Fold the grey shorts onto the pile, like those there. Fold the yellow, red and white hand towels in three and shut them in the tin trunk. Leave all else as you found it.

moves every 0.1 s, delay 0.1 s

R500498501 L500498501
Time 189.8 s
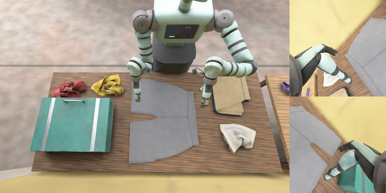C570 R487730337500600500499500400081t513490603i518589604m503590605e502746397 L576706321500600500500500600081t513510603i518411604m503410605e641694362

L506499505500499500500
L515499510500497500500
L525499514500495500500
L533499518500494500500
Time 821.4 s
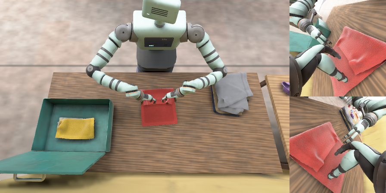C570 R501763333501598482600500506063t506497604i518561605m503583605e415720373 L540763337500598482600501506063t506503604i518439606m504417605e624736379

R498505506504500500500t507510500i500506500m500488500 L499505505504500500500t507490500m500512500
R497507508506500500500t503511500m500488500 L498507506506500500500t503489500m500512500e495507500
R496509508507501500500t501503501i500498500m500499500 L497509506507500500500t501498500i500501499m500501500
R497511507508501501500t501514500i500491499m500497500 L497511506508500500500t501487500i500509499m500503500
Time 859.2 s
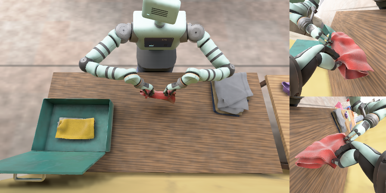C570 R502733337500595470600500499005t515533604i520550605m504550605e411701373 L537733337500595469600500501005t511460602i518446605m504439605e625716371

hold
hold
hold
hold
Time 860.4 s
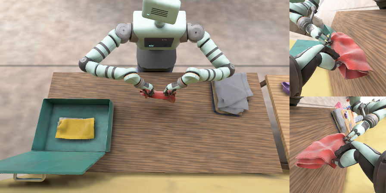C570 R502733337500595469600500499005t515533604i520550605m504550605e411701373 L537733337500595469600500501005t511460602i518446605m504439605e625716371

hold
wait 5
R499494497499500500500 L500493497499500500500
R497488492 L499487492498500500500
R496483489498500500500 L497482488498501500500
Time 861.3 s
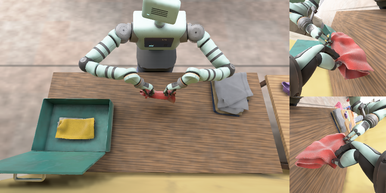C570 R501731336500595468600500499005t515533604i520550605m504550605e411700373 L537731336500595468600500501005t511460602i518446605m504439605e624715370

R497480487497500500500 L497480486498501500500
R497478486497500500500 L497478486497501500500
R497477486497500500500 L498478486497500500500
R498478486497500500500 L499478486497500500500
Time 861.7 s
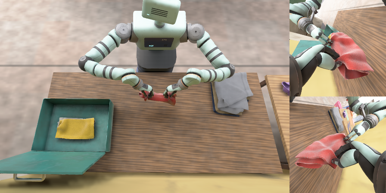C570 R500723329500594465600500499005t515533604i520550605m504550605e413696372 L536723329500594465600500500005t511460602i518446605m504439605e620710367

R499478486497500500500 L499477487497501500500
R499477487497501500500 L500477487497501500500
R500477487497501500500 L501477487496500499500
R500479488497500500500 L500478488
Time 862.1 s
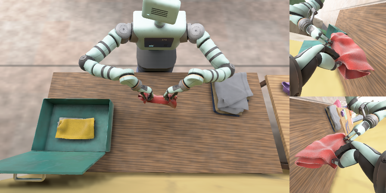C570 R499713323500592461600500499005t515533604i520550605m504550605e415692370 L536713322499592462600500499005t511460602i518446605m504439605e617704364

R500480490497500500500 L500480489497500500500
R500483492 L500484492
R500488495498500500500 L500488495498500500500
R500493498 L501493498
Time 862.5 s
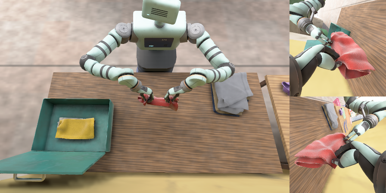C570 R499706318500591459600500499005t515533604i520550605m504550605e418690369 L536706318500591459600500499005t511460602i518446605m504439605e614700363

R500497500
hold
hold
L500498501
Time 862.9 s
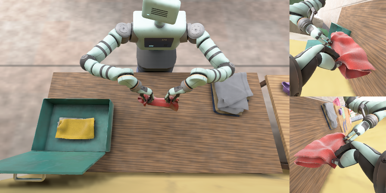C570 R499705317500591458600499499005t515533604i520550605m504550605e418690369 L536705317500591458600500499005t511460602i518446605m504439605e614700363

hold
hold
B500499500
B500494500
B501486500
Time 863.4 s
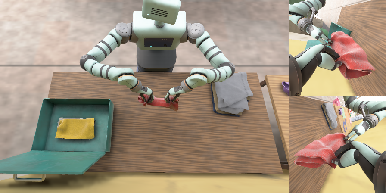C570 R499705317500591458600500499005t515533604i520550605m504550605e417690369 L535705317500591458600500499005t511460602i518446605m504439605e613700362

B501478500
R494499501500500500500 B502470500
B502463500
B502457500
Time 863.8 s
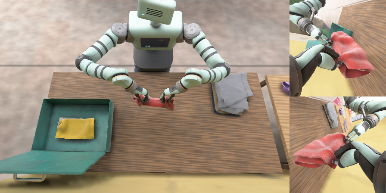C570 R488705317500591458600500499005t515533604i520550605m504550605e404690369 L525705316499591458600500499005t511460602i518446605m504439605e600700362

B502452500
B503446500
B503441500
B503437500
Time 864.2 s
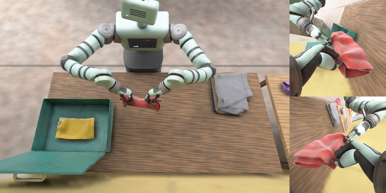C570 R466705316499591458600500499005t515533604i520550605m504550605e381689368 L503705316499591458600500499005t511460602i518446605m504439605e577700361

B504434500
B504432499
B503430499
B503430500
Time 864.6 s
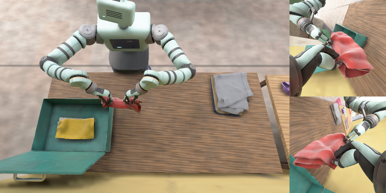C570 R436705315500591458600500499005t515533604i520550605m504550605e351689366 L472705314500591458600500499005t511460602i518446605m504439605e547700360

B504430500
B504431500
B504433500
B503436500
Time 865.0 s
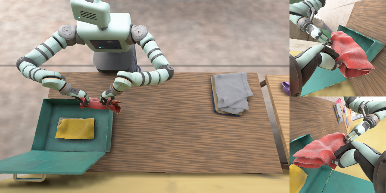C570 R405705313500591458600500499005t515533604i520550605m504550605e320690365 L441705313500591458600500499005t511460602i518446605m504439605e517700358

B503440500
B503445500
B503449500
B502455500
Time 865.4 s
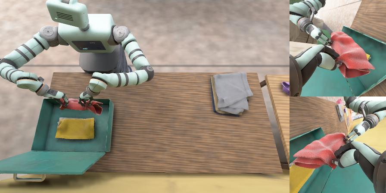C570 R379705312500591458600500499005t515533604i520550605m504550605e295689364 L415705312500591458600500499005t511460602i518446605m504439605e492700357

B502461500
B501468499
B501476500
B501484500
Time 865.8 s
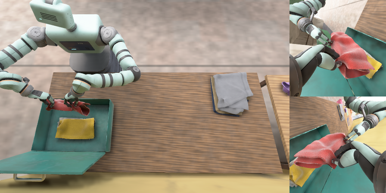C570 R364705312500591458600500499005t515533604i520550605m504550605e283689364 L400705311500591458600500499005t511460602i518446605m504439605e479700357

B501491500
hold
hold
hold
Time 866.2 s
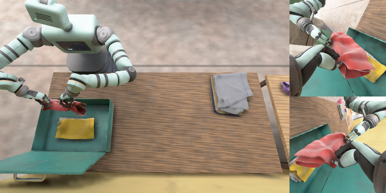C570 R360705311500591458600500499005t515533604i520550605m504550605e278689363 L396705311500591458600500499005t511460602i518446605m504439605e475700356

hold
hold
hold
hold
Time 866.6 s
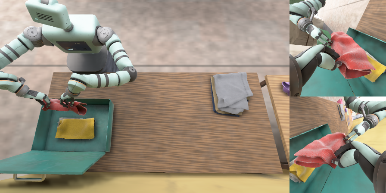C570 R360705311500591458600500499005t515533604i520550605m504550605e278689363 L396705311500591458600500499005t511460602i518446605m504439605e475700356

hold
hold
hold
R499504499 L499504499
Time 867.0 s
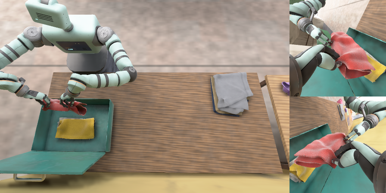C570 R360705311500591458600500499005t515533604i520550605m504550605e278689363 L396705311500591458600500499005t511460602i518446605m504439605e475700356

R499510495501500500500 L499510496501500500500
R498514492 L499515493
R498517491502500500500 L499518491501500500500
R498519492 L499520492502500500500
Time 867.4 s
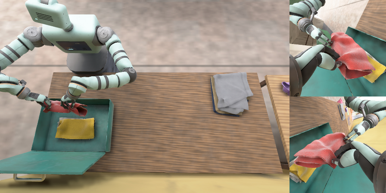C570 R359711309500591459600500499005t515533604i520550605m504550605e279694362 L395711308499591459600500499005t511460602i518446605m504439605e474704356

R499519493501500500500 L499520493502500500500
R499520494502500501500 L499520494
R499520495 L500520495501500500500
R500520495502500500500 L500520495502499500500
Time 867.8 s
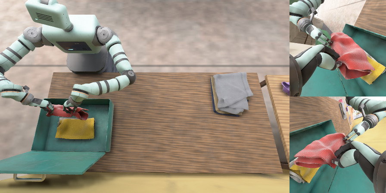C570 R359719305500592462600500499005t515533604i520550605m504550605e279698362 L395719305499592461600500499005t511460602i518446605m504439605e473709356

R500520496503500500500 L500520495503500500500
R499520496 L500520496503500500500
R499521497502500500500 L501521497502500500500
R500520498503500500500 L501519498502500500500
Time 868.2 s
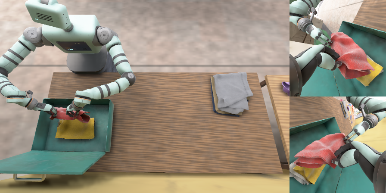C570 R358730303500594465600500499005t515533604i520551605m504550605e281704361 L395730302499594466600500499005t511460602i518446605m504439605e471716356

R500518498 L500518498502500500500
R500513499501500500500 L500514499502500499500
R500510500502500500500 L500509500
R500504501 L501504501
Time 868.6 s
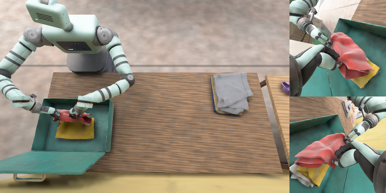C570 R358738302500595469600500499005t515533604i520550605m504550605e282708360 L395738301500595469600500499005t511460602i518446605m504439605e471719356

hold
hold
hold
L500498501
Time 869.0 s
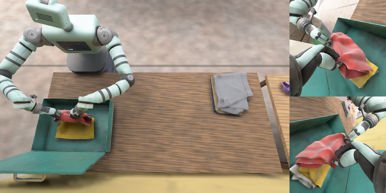C570 R358739302500595469600500499005t515533604i520551605m504550605e282708360 L395739301500595469600500499005t511460602i518446605m504439605e471719357

hold
hold
hold
hold
hold
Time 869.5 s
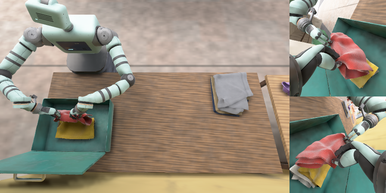C570 R358739302500595469600500499005t515533604i520551605m504550605e282708360 L395739301500595469600500499005t511460602i518446605m504439605e471719357

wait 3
R500499497 L500499501501499501500
R500499492500499501500 L500500501501497501500
R501500489500498501500 L500502501501496501500
R501502488501497501500 L500504501501496501500
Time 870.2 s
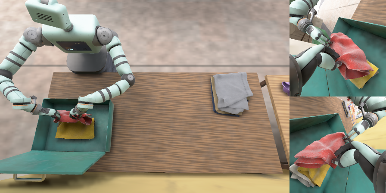C570 R358739299500595469600501501005t515533604i520550605m504550605e284709359 L395739301500595470600501502005t511460602i518446605m504439605e471720357

R500503489501498501500 L500506501501497501500
R500506492500498501500 L500508501500498501500
R500509495 L500510499
R500512496 L500511498500500500500
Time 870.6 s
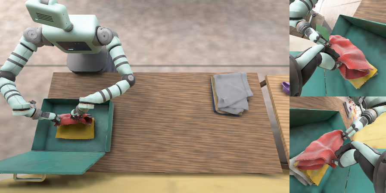C570 R359742294500596471600502504004t515533604i520550605m504550605e288710357 L395743301500596471600502506005t511460602i518446605m504439605e471723358

R500512494 L500511495501500500500
R500510493501501500500 L500511493
R500509492 L500510491501500500500
R500509492501500500500 L500508490
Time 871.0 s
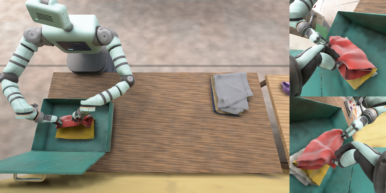C570 R359748291500596472600501503004t515533604i520550605m504550605e291713356 L395749298499596472600502506005t511460602i518446605m504439605e469725357

R500509492 L500508490
R500508491 L500508491500500500500
R500507491 L500508491501500500500
R500507491 L500507490
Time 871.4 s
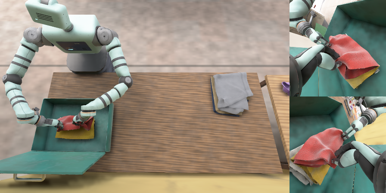C570 R359752286500596473600501504004t515533604i520550605m504550605e295715355 L394753293499596473600502506005t511460602i518446605m504439605e465727356

R500507491 L500507490
R499506492 L500506491500500500500
R500504494 L500504494
R500502497 L500502496
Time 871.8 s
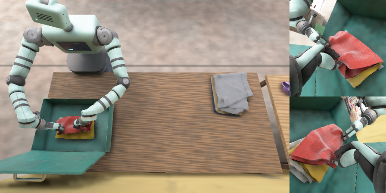C570 R358756282500596473600501504004t515533604i520550605m504550605e299717353 L394757288499597475600502506005t511460602i518446605m504439605e461727355

R500500499
hold
hold
hold
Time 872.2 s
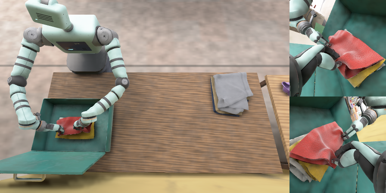C570 R359757281500596472600501504004t515533604i520550605m504549605e300717353 L394758287499597474600502506005t511460602i518446605m504439605e461727355

hold
R499500499 L501500498
R499501497 L501502495
R500502495 L501504493
R500504493 L501505492
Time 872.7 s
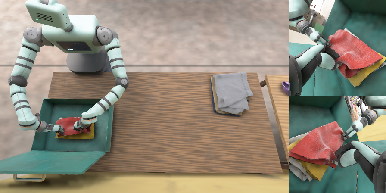C570 R358757279500596472600501504004t515533604i520550605m504549605e302717353 L394759285499597474600502506005t511460602i518446605m504439605e459727355

R500505493 L501505492500500499500
R500506495 L501506493
R499506496 L502507495
R499506496500500501500 L502507495
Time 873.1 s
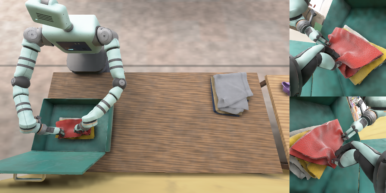C570 R358761276500596472600501504004t515533604i520551605m504550605e307718352 L395762282500597475600502506005t511460602i518446605m504439605e455727354

R498507496 L501507495
R499507497 L501508496
R498507498 L502508497
R498507499 L502507498
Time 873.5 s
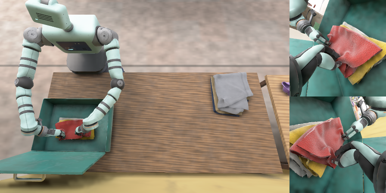C570 R358764274500596473600502504004t515533604i520551605m504550605e311718351 L395766279500597475600502506005t511460602i518446605m504439605e453728353

R498506500 L502506499
R498504500 L502505500
R498501501
hold
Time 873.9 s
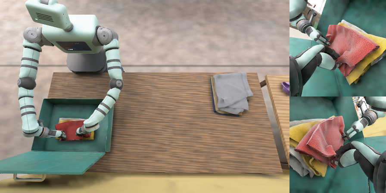C570 R358768273500596473600501504004t515533604i520551605m504550605e315719351 L395769278499597474600502506005t511460602i518445605m504439605e451729353

L502500502
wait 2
Lt502494497i500505498m499495500
Lt498519502i500495500m499485501
Lt497526503m500484501
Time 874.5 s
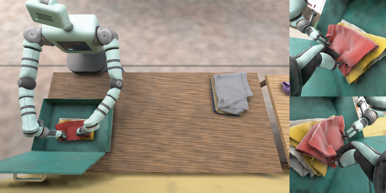C570 R358768273500596473600502504004t515533604i520551605m504550605e315719351 L395769278500597474600502506008t510460602i518444605m504436605e451729353

Lt496533503m500484500
Lt496526501m500490499
Lt497519500
Lt498514499
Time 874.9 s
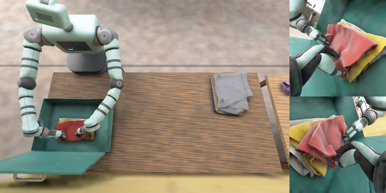C570 R357768273499596473600502504004t515533604i520551605m504550605e314719351 L396769278500597474600502506052t506493605i518440605m503419605e451729353

Lt498509499
Lt499505499m500499500
hold
hold
hold
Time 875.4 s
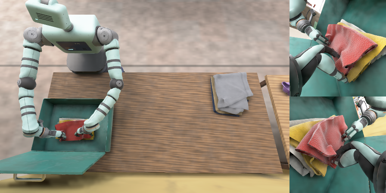C570 R357768273499596473600502504004t515533604i520551605m504550605e314719351 L396769278500597474600502506064t504505604i518440605m503417605e451729353

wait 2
Rt500519491i498490496m500501499
Rt494485501i498509500m500510500
Rt492473501m500512501
Rt492471501m500514502
Rt495478500m500515502
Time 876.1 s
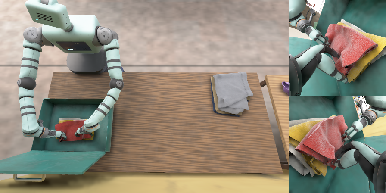C570 R357768272499596473600502504028t509518605i518558605m504559606e314719351 L396769278500597474600502506064t504505604i518440605m503417605e451729353

Rt497486499m500515500
Rt498489499m500513499
Rt498492499m500512498
hold
